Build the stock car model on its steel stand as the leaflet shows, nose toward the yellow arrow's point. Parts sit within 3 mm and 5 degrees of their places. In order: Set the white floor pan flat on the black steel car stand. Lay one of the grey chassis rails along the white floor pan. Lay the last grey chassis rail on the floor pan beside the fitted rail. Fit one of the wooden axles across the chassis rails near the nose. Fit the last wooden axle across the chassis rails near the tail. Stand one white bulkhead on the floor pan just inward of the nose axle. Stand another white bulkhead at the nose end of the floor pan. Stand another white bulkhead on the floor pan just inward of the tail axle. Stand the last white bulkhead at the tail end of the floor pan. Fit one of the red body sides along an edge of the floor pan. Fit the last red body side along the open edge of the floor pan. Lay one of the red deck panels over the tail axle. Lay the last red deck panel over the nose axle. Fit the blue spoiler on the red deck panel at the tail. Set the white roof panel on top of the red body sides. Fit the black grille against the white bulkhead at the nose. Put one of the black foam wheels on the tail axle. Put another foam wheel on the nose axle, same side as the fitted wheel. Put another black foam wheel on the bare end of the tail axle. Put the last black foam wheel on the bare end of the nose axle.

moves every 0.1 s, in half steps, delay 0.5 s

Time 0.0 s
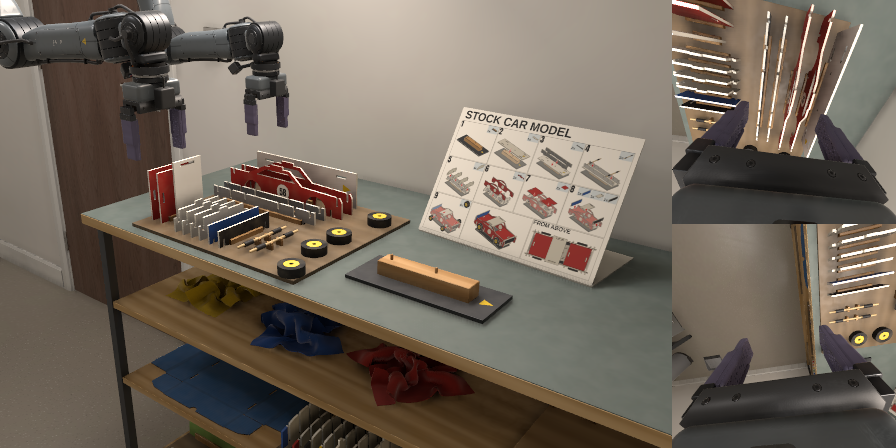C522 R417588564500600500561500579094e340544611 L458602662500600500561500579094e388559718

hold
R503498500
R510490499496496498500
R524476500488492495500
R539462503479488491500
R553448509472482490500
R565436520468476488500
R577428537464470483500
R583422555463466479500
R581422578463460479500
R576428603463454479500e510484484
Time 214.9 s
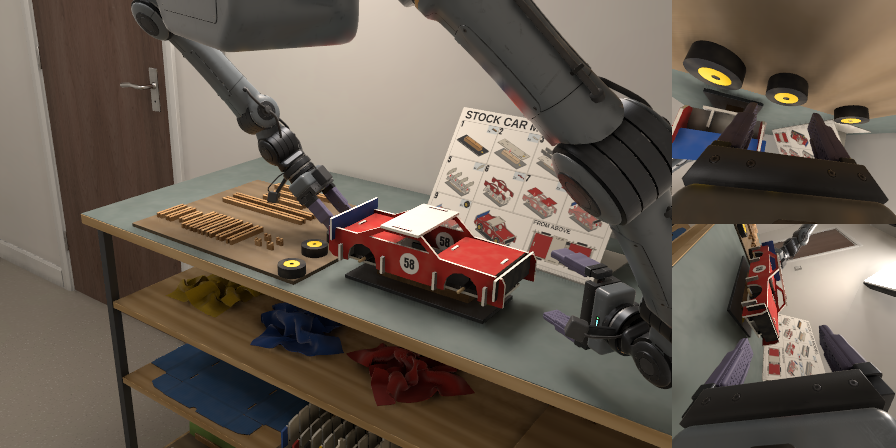C522 R584618490459500591500400500094e568545407 L504638603565571473539500592072e415528607

hold
L500498500500500500478
hold
L500500500
hold
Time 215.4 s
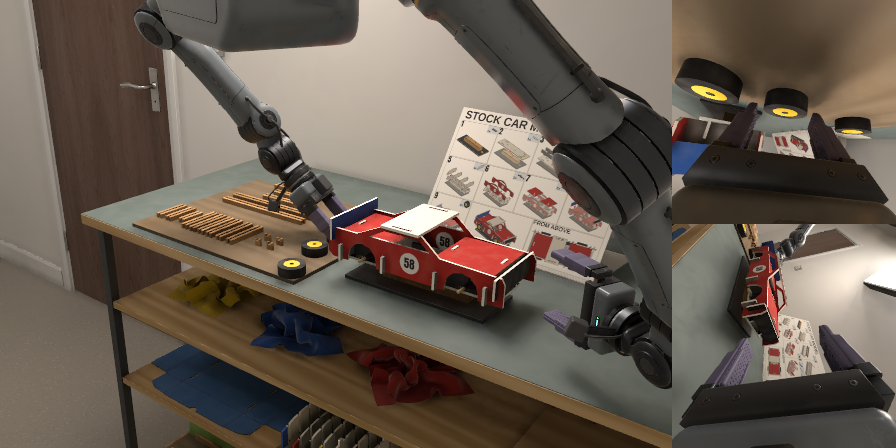C522 R584618490459500591500400500094e568545407 L504643602565571472539500592072e416532606

hold
hold
hold
hold
L500472500500500500495
L500442500
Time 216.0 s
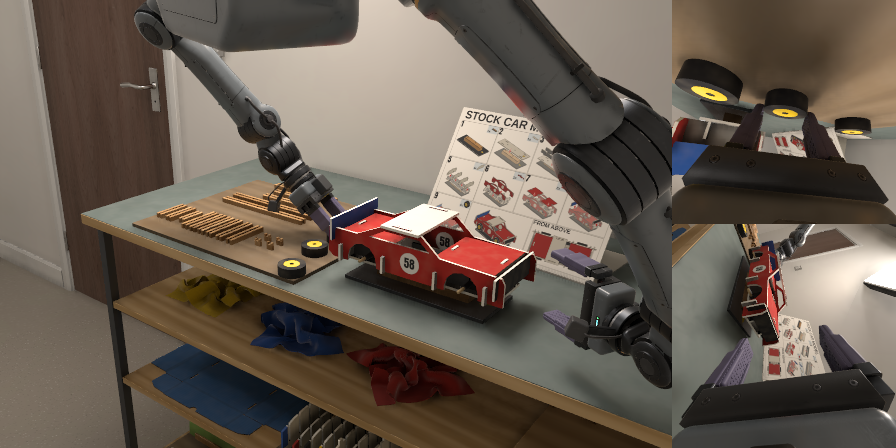C522 R584618490459500591500400500094e568545407 L504643602565571472539500592054e416531606

L498416504
L498400501502502499500
L500394493506504498500
L503400482512506497500
L501430468521510496500
L502462458529514494500
L502482454532516494500
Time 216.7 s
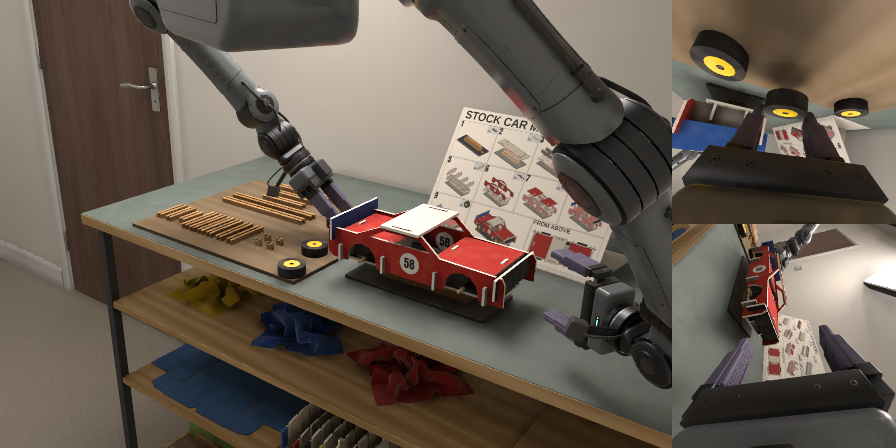C522 R584618490459500591500400500094e568545407 L504628602565571473539500592054e412515612

L500490455533516496500
L501494457535516495500
L502494454533516493500
L502494454533514493500
L503492456535514495500
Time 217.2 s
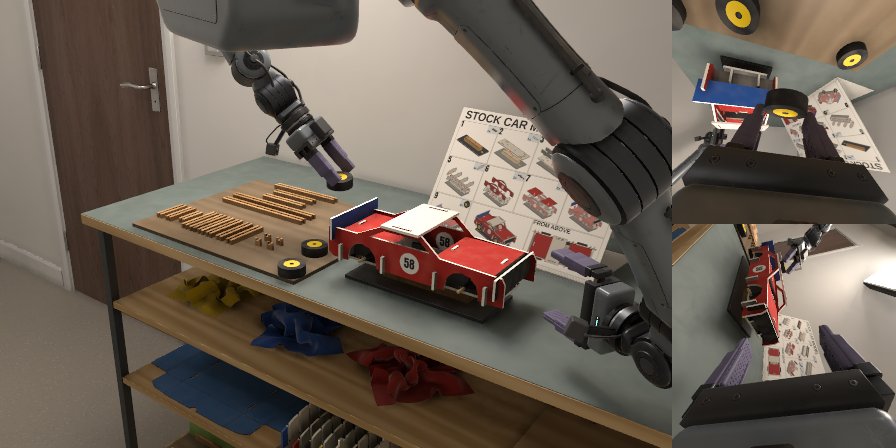C522 R584618490459500591500400500094e568545407 L504609595566573481547481586054e415497618

L502492454533516496500
L503492456533516493500
L503494456533516493500
L502494454535516495500
L502490454535516495500
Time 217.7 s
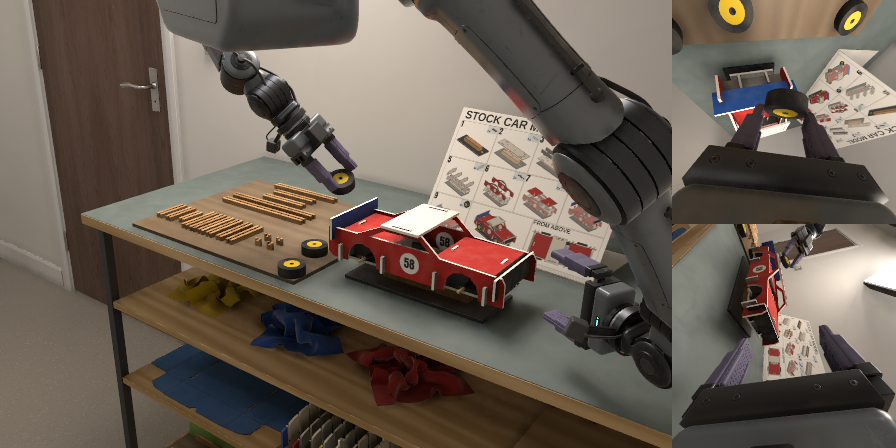C522 R584618490459500591500400500094e568545407 L504607582568573495556452568054e411504615

L502490454535516495500e477558448
L503492456535516495500
L504490455533516493500
L503490453533516493500
L503490453535516495500
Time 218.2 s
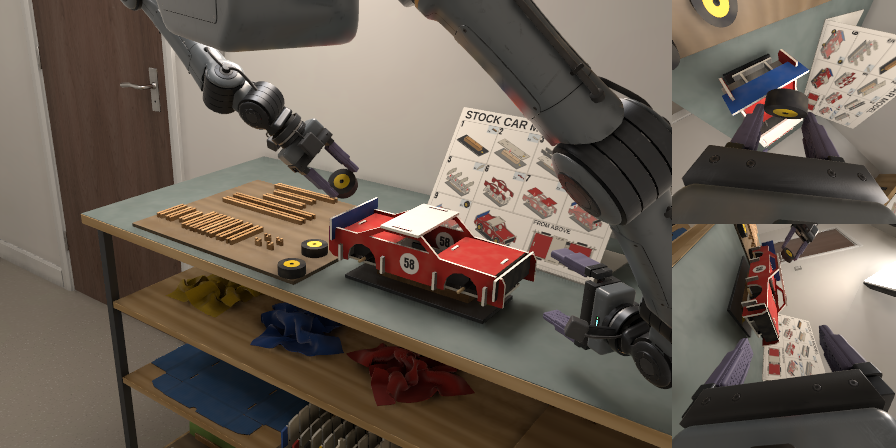C522 R584618490459500591500400500094e568545407 L505605570572569507561431539054e403519604

L503492453535516495500
L503492453535516495500
L502494454535516495500
L502504454535516495500
L502536458530514495500
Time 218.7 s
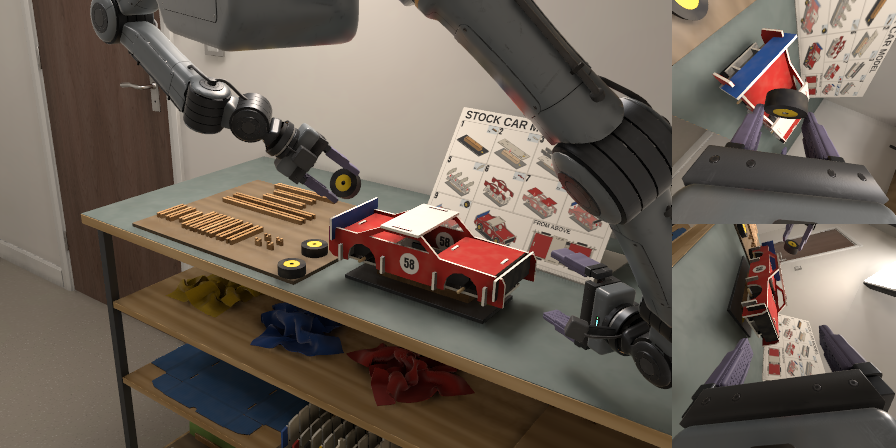C522 R584618490459500591500400500094e568545407 L505602557578560517560420506054e397533588

L504568465526512496500
L503592479515508498500
L502604492504504500500
L499604498
L498598501
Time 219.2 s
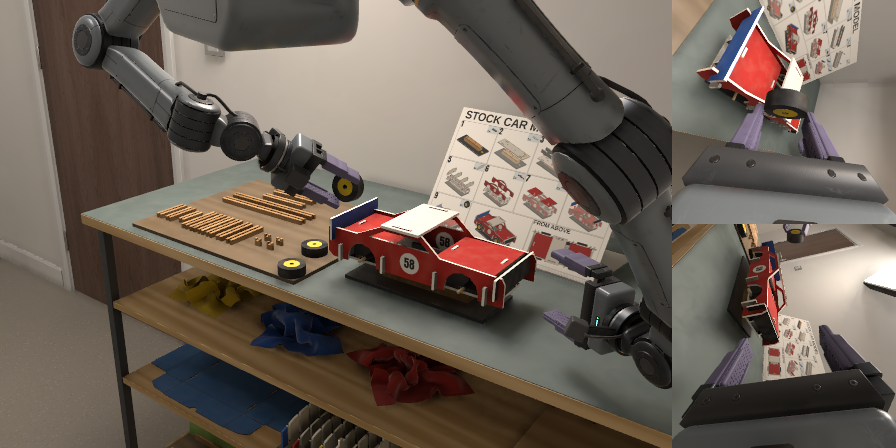C522 R584618490459500591500400500094e568545407 L506602544584549523554421471054e395543572

L498578501
L500554500
L500528500501500502500
hold
hold
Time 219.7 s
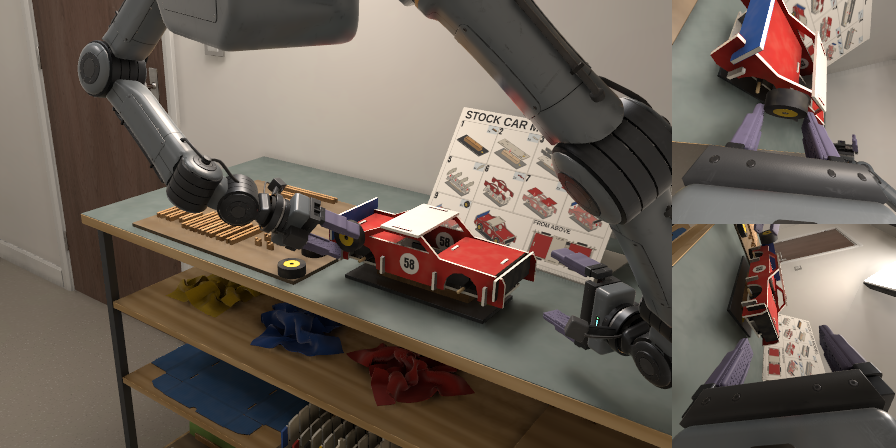C522 R584618490459500591500400500094e568545407 L506628540586545523551423461054e402553562

hold
hold
hold
hold
hold
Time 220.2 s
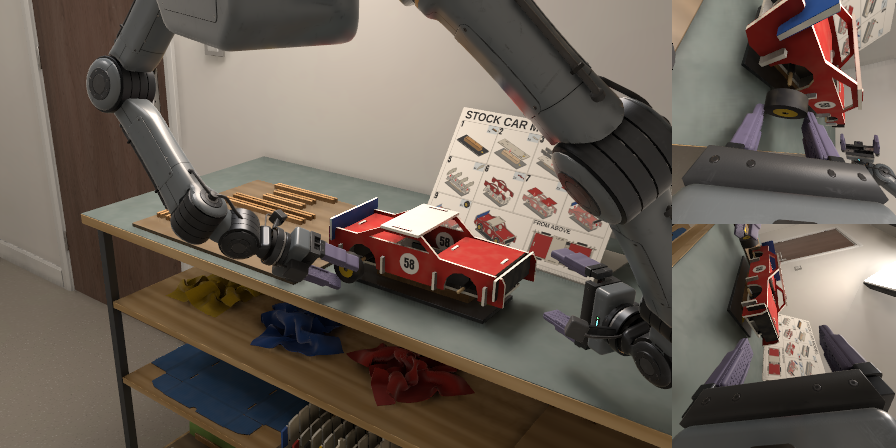C522 R584618490459500591500400500094e568545407 L506638540586546523551424461054e405556559

hold
L503500505
L506498510
L510498515
L512500516
L511500514
L510500512
L509500514
L510500515
L511500517
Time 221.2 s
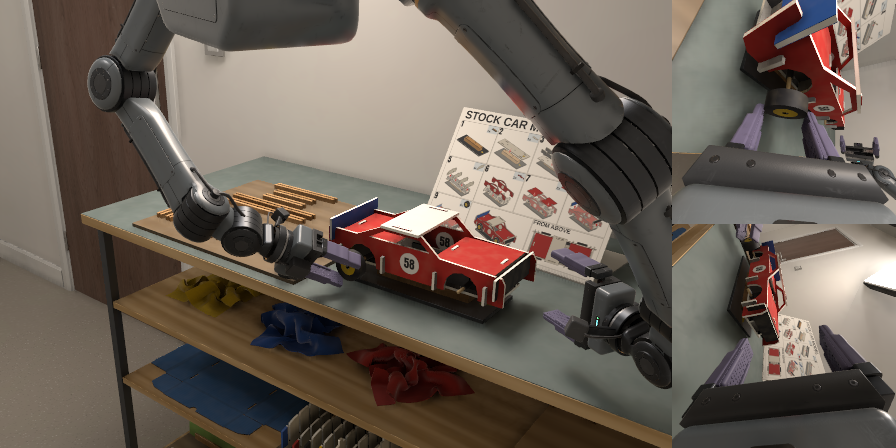C522 R584618490459500591500400500094e568545407 L508638542586545523551424461054e406556561

L511500517
L510500512500498500500
L508500509
L503500505
hold
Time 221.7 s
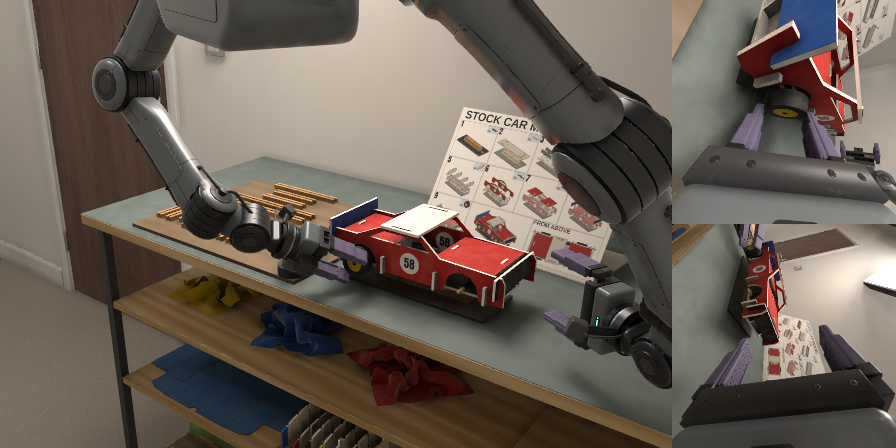C522 R584618490459500591500400500094e568545407 L511638546586546523551424461054e407556563

hold
hold
hold
L501500502500500500512
hold
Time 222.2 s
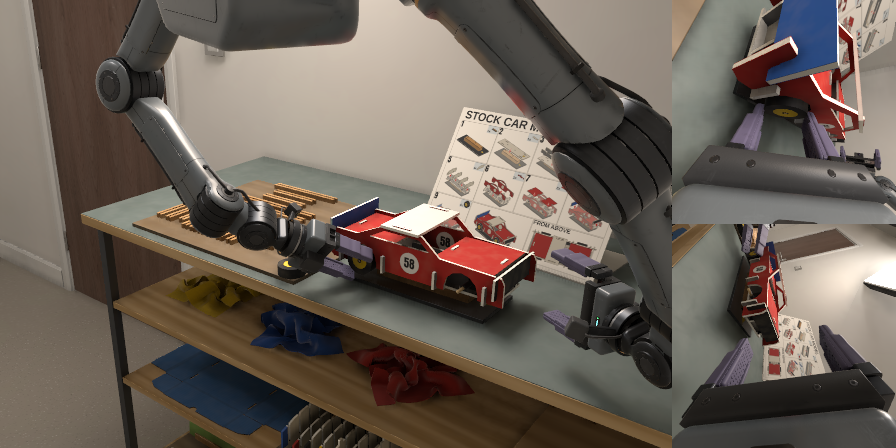C522 R584618490459500591500400500094e568545407 L513638549586546524551424461054e407556564

hold
hold
hold
hold
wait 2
L477490491
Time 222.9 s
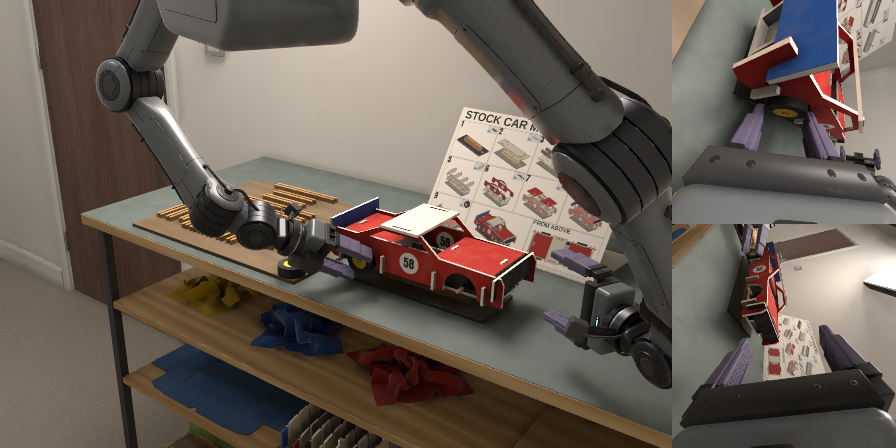C522 R584618490459500591500400500094e568545407 L513638549586546524551423461062e408556564

L458474482500500500506
L459446488497500502500
L477424501493500504500
L482442509486502511500
L480474510477502519500
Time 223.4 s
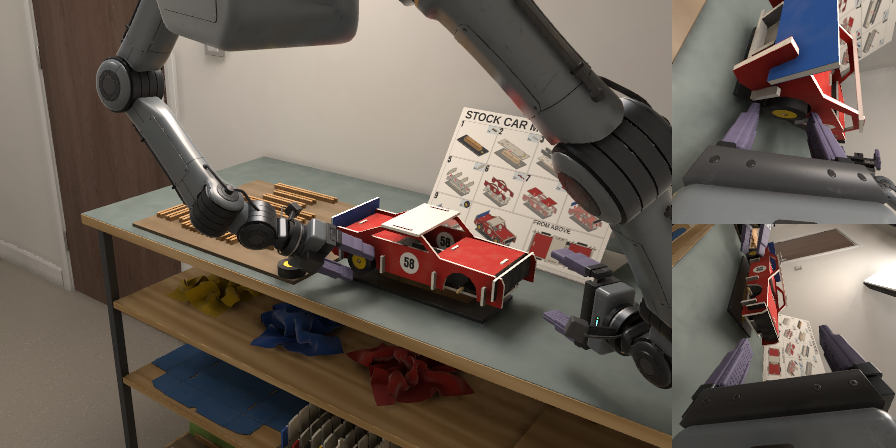C522 R584618490459500591500400500094e568545407 L512638549586545524551423461066e406555564

L481488512472502523500
L480492510470502524500
L479494511470502524500
L479494511472502523500
L480492510472502523500
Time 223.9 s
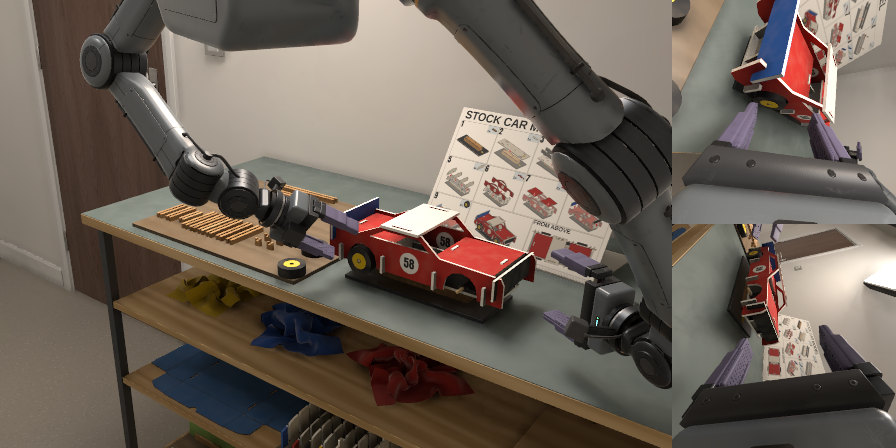C522 R584618490459500591500400500094e568545407 L503624548582553519557424467072e398544576

L479490508470502524500
L479490511470502524500
L478490509470502524500
L479490508470502524500
L479490508470502524500
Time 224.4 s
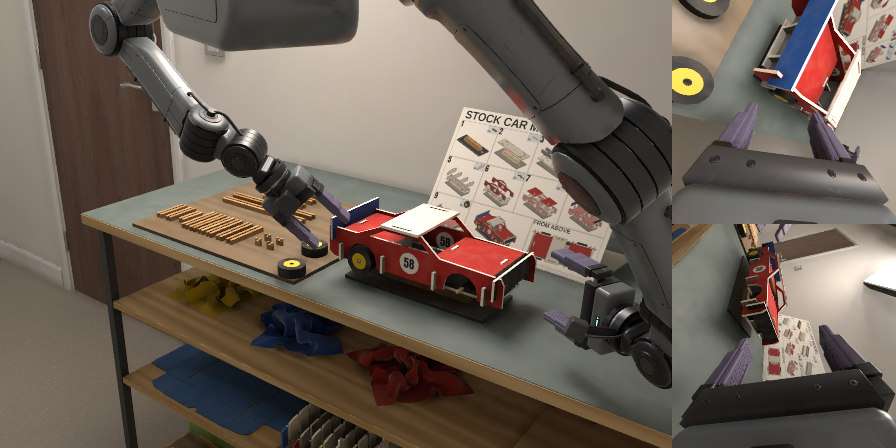C522 R584618490459500591500400500094e568545407 L498622551568574500573433486072e400530594

L478490509470502524500
L478488509470502524500
L478488509470502524500
L478486509470502524500
L478486509470502524500
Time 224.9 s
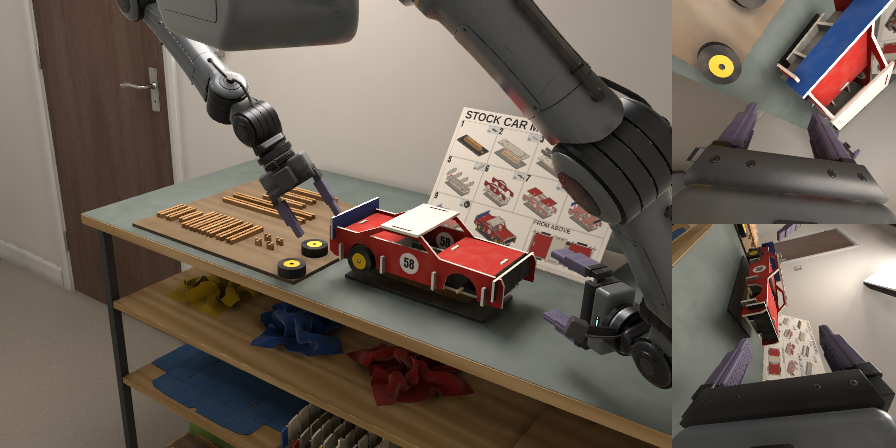C522 R584618490459500591500400500094e568545407 L492619554549584477586450501072e408515610

L478486509470502524500
L478486509470502524500
L479492508472504523500
L482524509477504519500
L485560507482502516500
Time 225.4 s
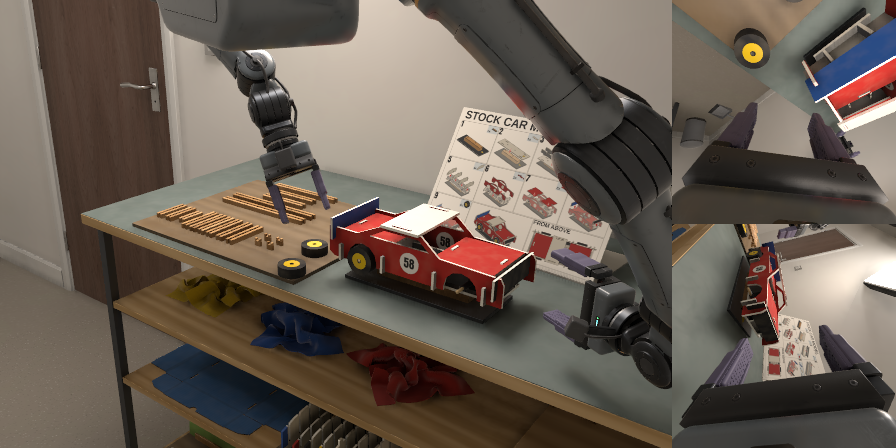C522 R584618490459500591500400500094e568545407 L485615556529583453596473511072e413509615

L493584500488500510500
L499594498
L499582498
L500558500
L499530503
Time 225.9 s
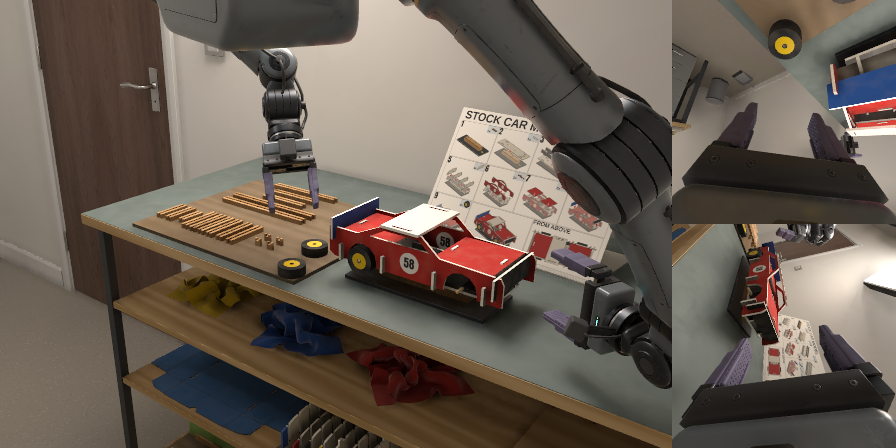C522 R584618490459500591500400500094e568545407 L479617559511573432599497513072e417519613

hold
L500500500
L500500500
hold
hold
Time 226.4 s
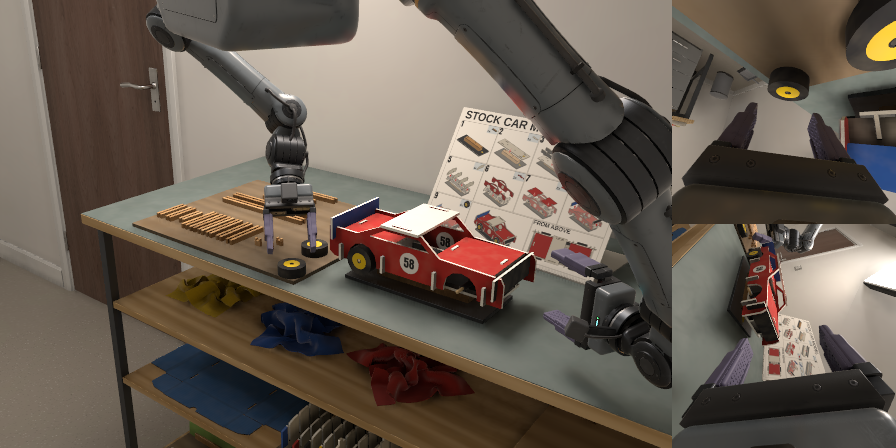C522 R584618490459500591500400500094e568545407 L479637559509570430599500513072e422534607

hold
L499510498
L499520498
L501524497
L502520499
L500512500
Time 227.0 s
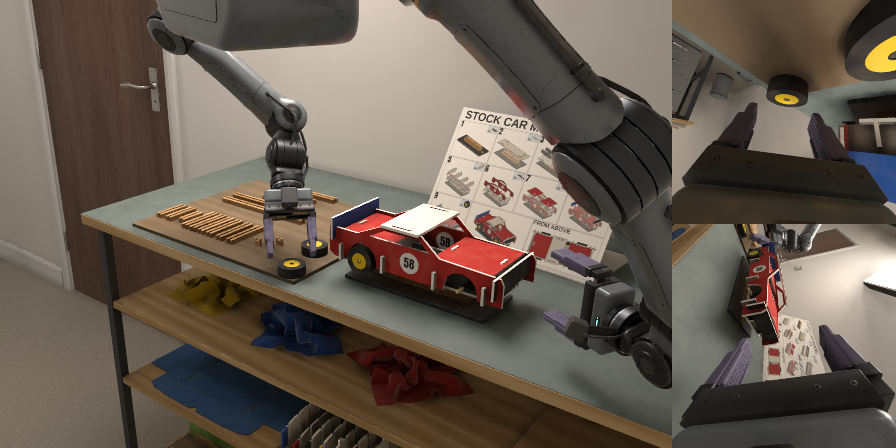C522 R584618490459500591500400500094e568545407 L479638559509571430599500513072e422534607

hold
hold
L500500500500500500479
hold
hold
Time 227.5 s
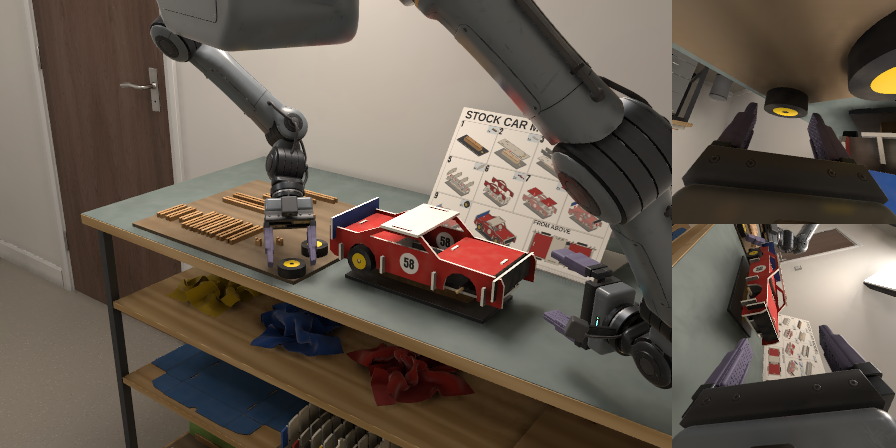C522 R584618490459500591500400500094e568545407 L479643559509571430599500513072e424537605

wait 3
L500500500500500500494
hold
hold
L500472500
L500442500
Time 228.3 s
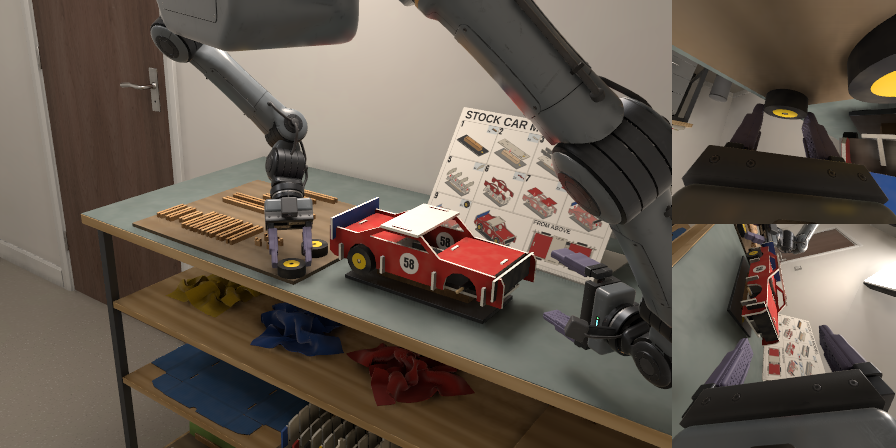C522 R584618490459500591500400500094e568545407 L479643559509571430599500513055e423538605

L499418503
L502404499499500498500
L509398492504502495500
L518404484510502494500
L535436473518500487500
L550470464526500481500
L556492458529502479500
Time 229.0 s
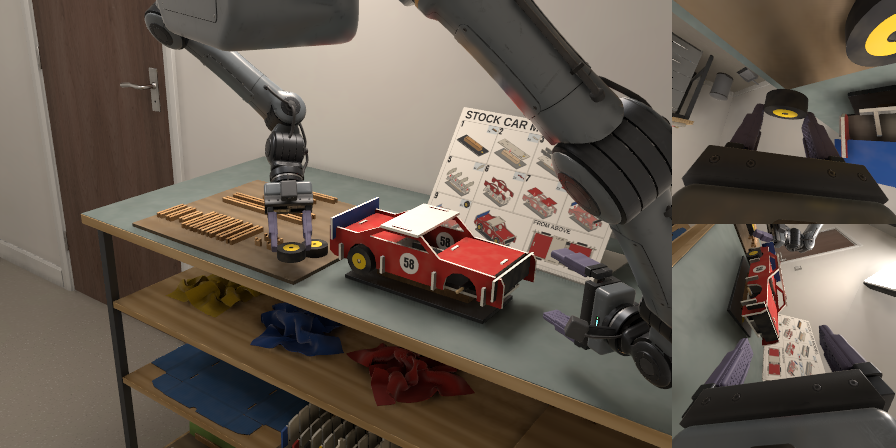C522 R584618490459500591500400500094e568545407 L479629559509571430599500513055e418525611

L559502458529502479500
L557506459529500479500
L558506461531500478500
L555506460532502480500
L557504459532502480500
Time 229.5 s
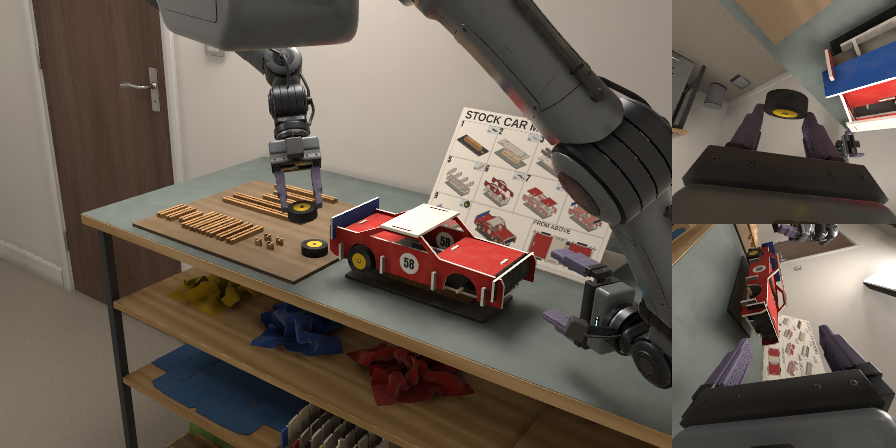C522 R584618490459500591500400500094e568545407 L488611552517580443598486510055e416518613

L560502460531500478500
L558502461529500479500
L550502466526500481500
L543502471524500482500e493552433
L540502473524500485500e498556421
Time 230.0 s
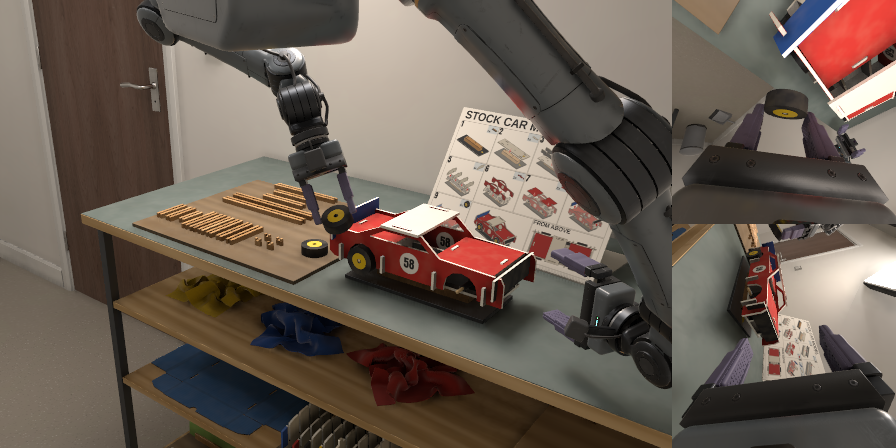C522 R584618490459500591500400500094e568545407 L504613540534588467593464501055e418536603

L541502474524500485500e508558412
L539502475524500485500e521556413
L542502473527502483500e536554415
L551502468530502481500
L556500462531500478500
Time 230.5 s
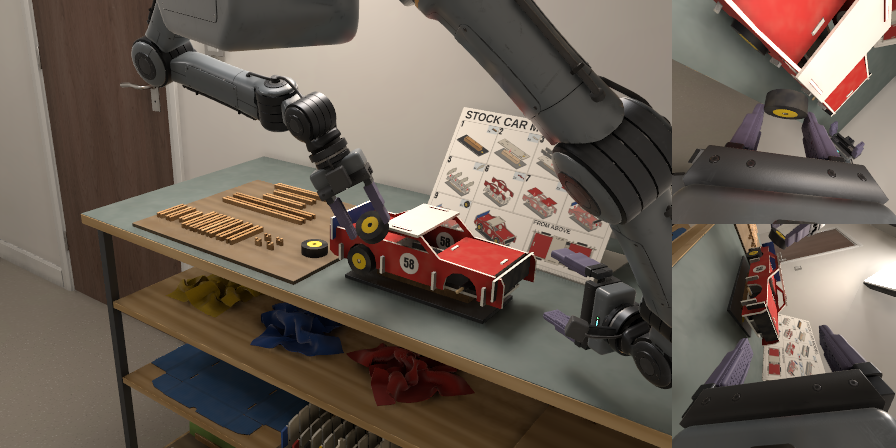C522 R584618490459500591500400500094e568545407 L518613530550586488585449490055e417552584

L558498461533500477500
L556498462534500479500
L555500460532500480500
L552516462529502482500
L542550469523502483500
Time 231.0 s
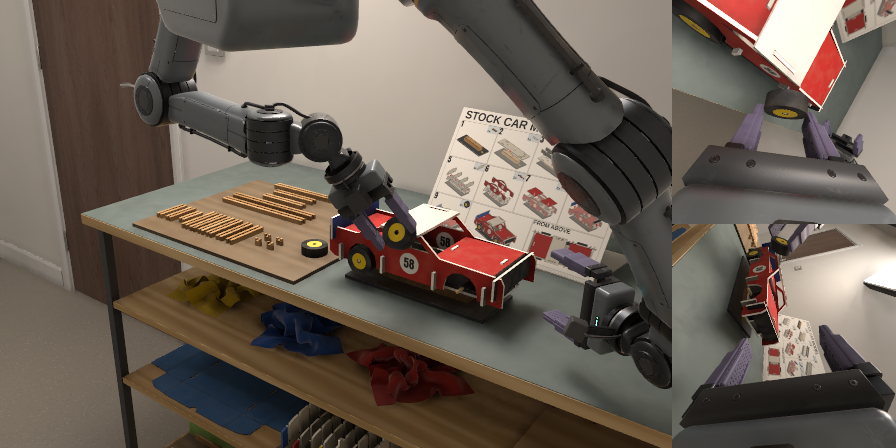C522 R584618490459500591500400500094e568545407 L530613520563577507576440475055e427566561

L528578480514500489500
L511592491
L501588497500502500500
L498568501
L498544501
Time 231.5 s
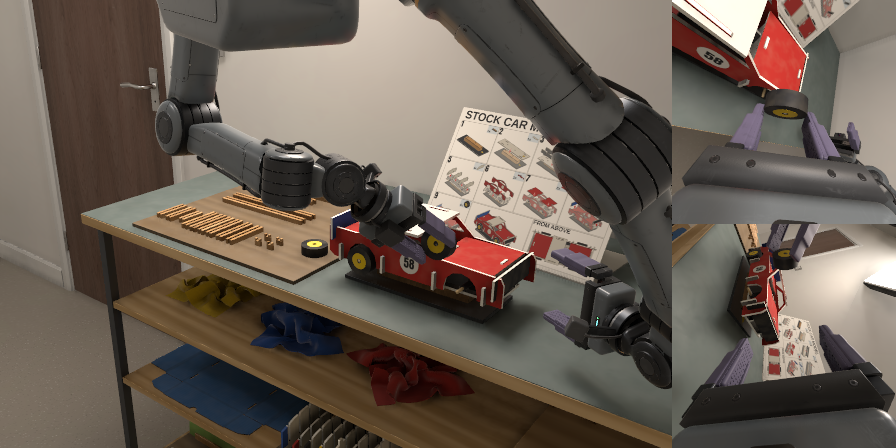C522 R584618490459500591500400500094e568545407 L545616509577558526563436457055e440572542

L500520500
hold
hold
hold
hold
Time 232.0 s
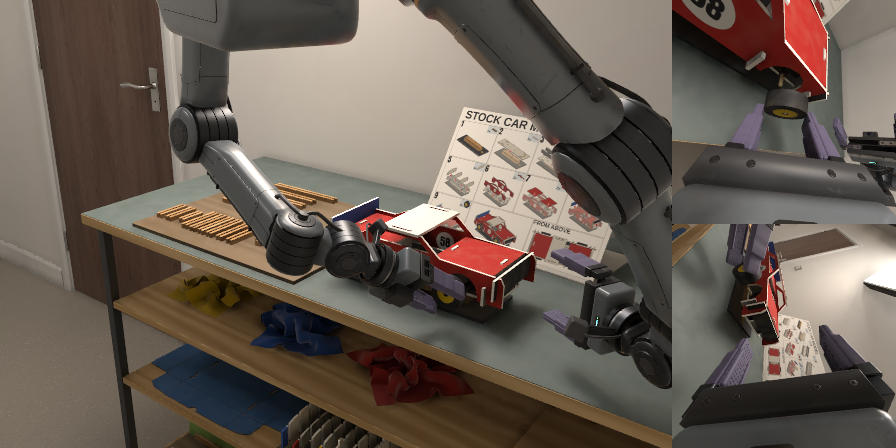C522 R584618490459500591500400500094e568545407 L547637508579554528561435453055e445572537

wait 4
L503498508
L505498516503502501500
L508498521
L512498519500502500500
L511500514
L509500511
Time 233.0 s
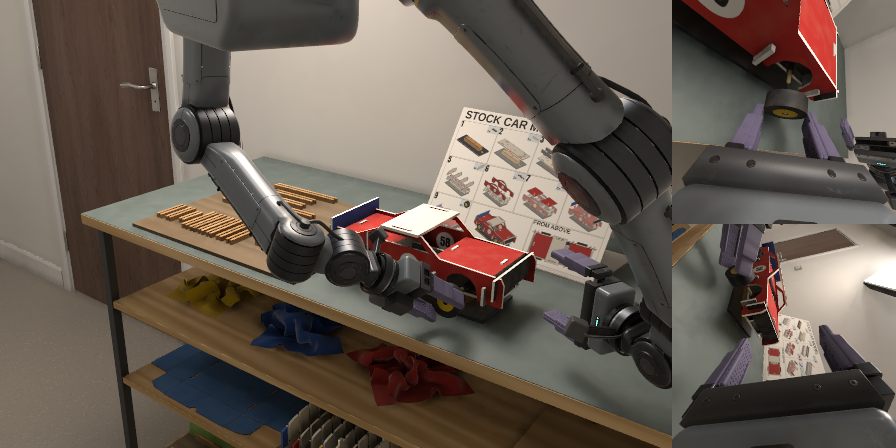C522 R584618490459500591500400500094e568545407 L547638508579554528561436454055e445572537

L509500511
L511500514
L512500516
L512500516500498500500
L510500512
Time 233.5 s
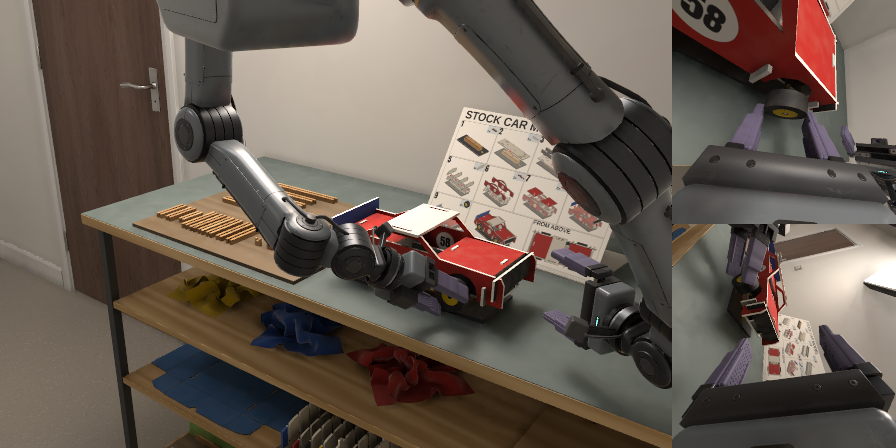C522 R584618490459500591500400500094e568545407 L550638512579554527560436452055e446572541

L507500507
L503500505
hold
hold
hold
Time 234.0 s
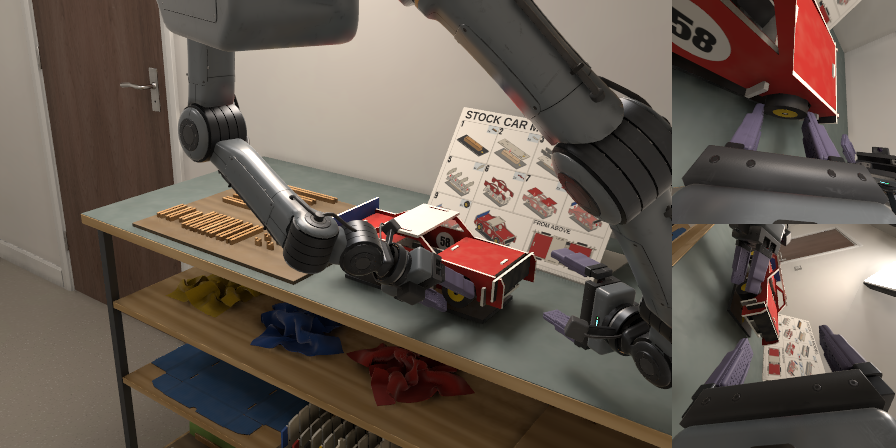C522 R584618490459500591500400500094e568545407 L554638516579554528561436453055e447572543

hold
L500500500500500500512
hold
hold
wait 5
L479488489
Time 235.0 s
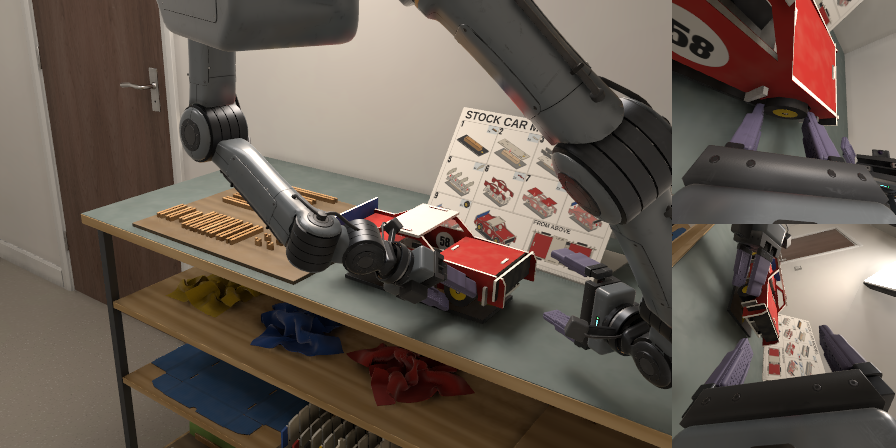C522 R584618490459500591500400500094e568545407 L554638517579554528561436453057e448572543

L461472480e474498507
L464444485
L482416497
L492402503
L496398505502500499506
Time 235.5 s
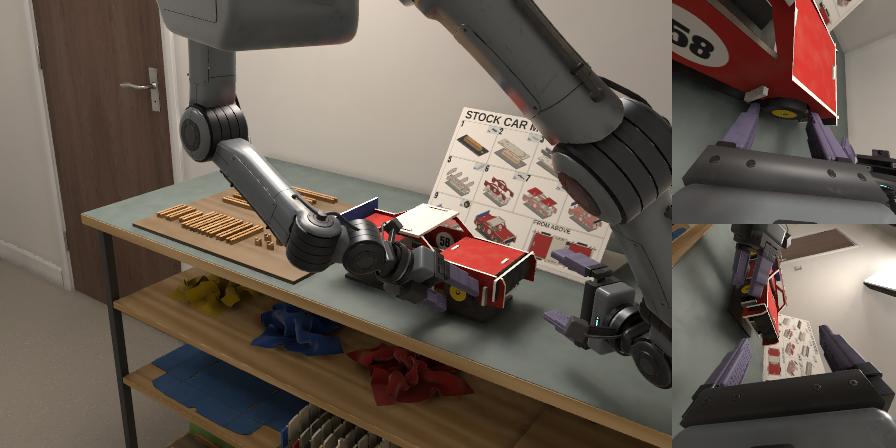C522 R584618490459500591500400500094e568545407 L554638517579554528561436453067e446572543

L489400516504502500500e472494504
L474412533511504502500e455490507
L455442557518508503500e445486532
L444474576524510504500e426476551
L437496584527512505500e427466568
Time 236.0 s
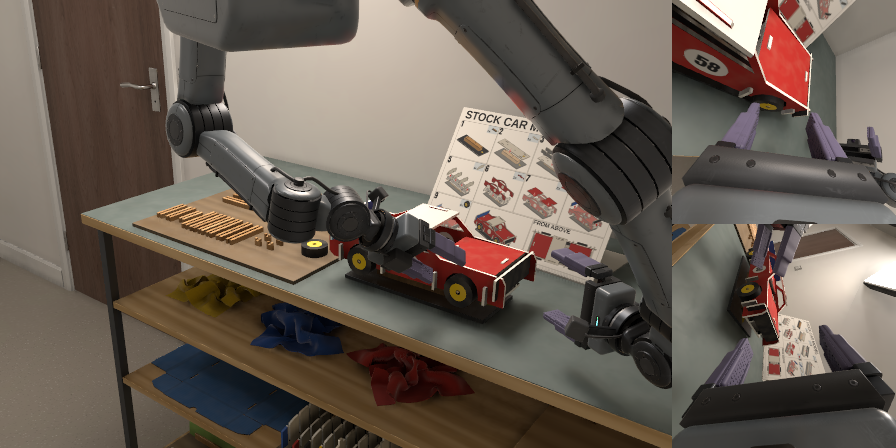C522 R584618490459500591500400500094e568545407 L547617514579554528561436453067e440571547

L436508583524512504500
L436512583524512504500
L435514581525512506500
L435514581525512506500
L436512583524512504500
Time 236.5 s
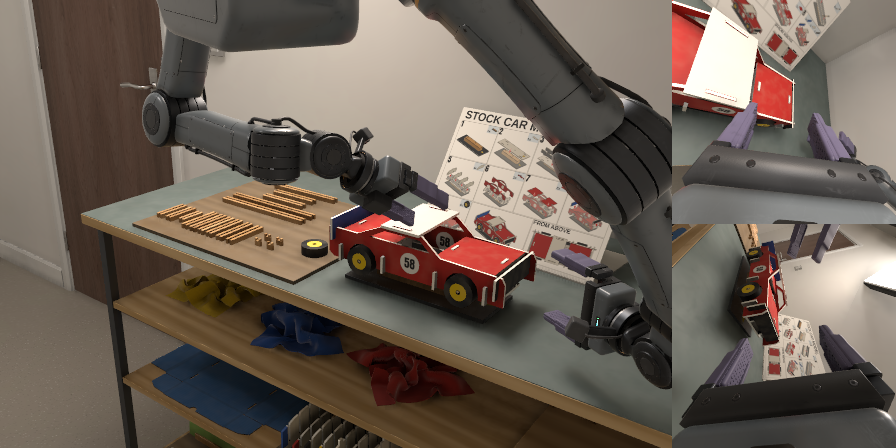C522 R584618490459500591500400500094e568545407 L536601529580553530559446440073e423566558

L436512583525512506500
L435514581525512506500
L437514580525510506500
L436514583525510506500
L438516582524512504500
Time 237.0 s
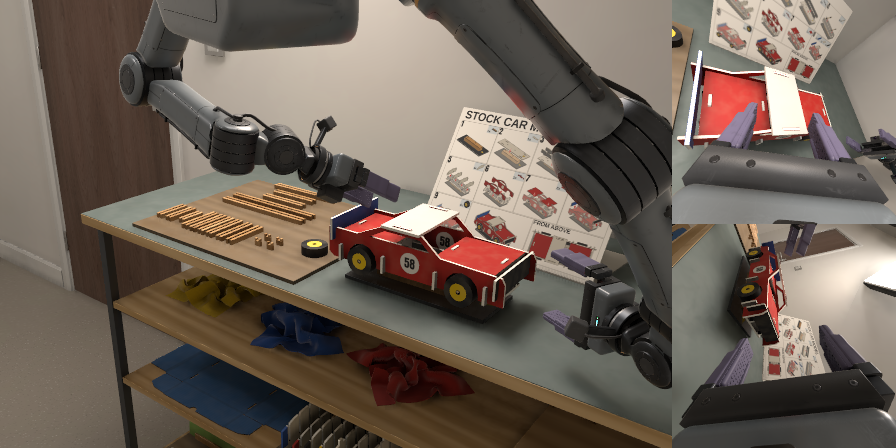C522 R584618490459500591500400500094e568545407 L518605552581549532552465422073e411550582

L439524576522512505500
L452550559519508504500e504488514
L469578541514506503500
L486592519
L496594505
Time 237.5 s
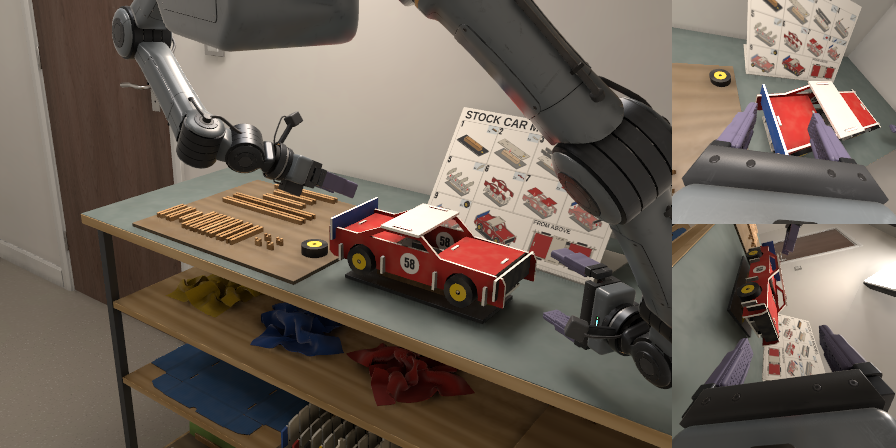C522 R584618490459500591500400500094e568545407 L501608575583545534543487411073e406532598

L499578498
L499556498
L500528500
L501508502
hold
